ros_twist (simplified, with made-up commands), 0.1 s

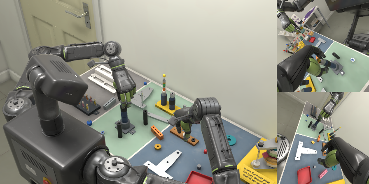R 374 -229 1006, 0 0 -100, 46 89 0, 15, tips 15 25 125, 15 68 126, 6 43 74, -10 40 66, -21 39 60. L 428 102 947, 0 0 -100, 42 91 0, 34, tips 15 -22 124, 23 -71 125, 6 -71 125, -10 -40 66, -21 -39 59. Base. Camera -405 -712 1926, 59 51 -62, 63 -77 -3

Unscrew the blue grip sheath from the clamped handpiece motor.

right_twist: {linear: {x: 0.001, y: -0.004, z: -0.001}, angular: {x: 0.00, y: 0.00, z: 0.00}}
right_gripper: {position: 0.016}
right_thumb: {thumb_x: 0.000, thumb_y: 0.000, thumb_z: 0.000}
right_index: {index_x: 0.000, index_y: 0.000, index_z: 0.000}
right_middle: {middle_x: 0.000, middle_y: 0.000, middle_z: 0.000}
right_ring: {ring_x: 0.000, ring_y: 0.000, ring_z: 0.000}
right_little: {little_x: 0.000, little_y: 0.000, little_z: 0.000}
left_twist: {linear: {x: 0.001, y: 0.003, z: 0.000}, angular: {x: 0.03, y: 0.00, z: -1.81}}
left_gripper: {position: 0.032}
left_thumb: {thumb_x: 0.000, thumb_y: -0.024, thumb_z: 0.000}
left_index: {index_x: 0.000, index_y: 0.022, index_z: -0.001}
left_middle: {middle_x: 0.000, middle_y: 0.020, middle_z: 0.000}
left_ring: {ring_x: 0.000, ring_y: 0.000, ring_z: 0.000}
left_little: {little_x: 0.000, little_y: 0.000, little_z: 0.000}
cmd_vel: {linear: {x: 0.000, y: 0.000}, angular: {z: 0.00}}
